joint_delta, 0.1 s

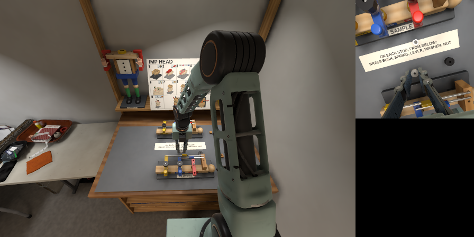R joints -6 36 9 115 -10 31 22, 452 102 925, -2 0 -100, 0 -100 0, 21. Torso joints 446. Base. Camera 3 133 1587, 73 -2 -68, -2 -100 0

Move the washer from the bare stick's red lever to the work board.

R491533489501492460507480 B500500500
